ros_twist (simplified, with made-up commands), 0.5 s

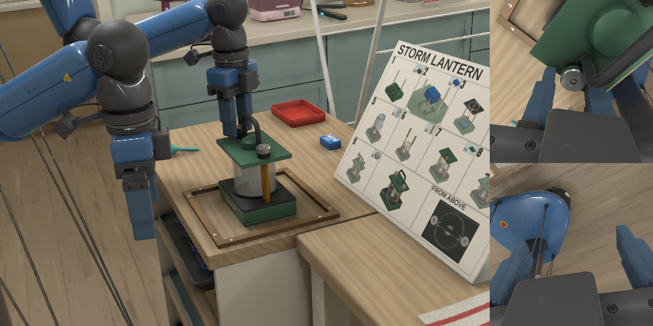R 312 -334 160, 1 0 -100, 0 -100 0, 94. L 467 8 143, 0 0 -100, -71 -70 0, 35. Base. Camera 404 -1068 539, 6 91 -40, 99 -10 -8

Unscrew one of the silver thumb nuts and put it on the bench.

right_twist: {linear: {x: 0.000, y: 0.000, z: 0.000}, angular: {x: 0.00, y: 0.00, z: 0.00}}
right_gripper: {position: 0.094}
left_twist: {linear: {x: 0.020, y: 0.003, z: 0.001}, angular: {x: 0.00, y: 0.00, z: -2.22}}
left_gripper: {position: 0.035}
cmd_vel: {linear: {x: 0.000, y: 0.000}, angular: {z: 0.000}}
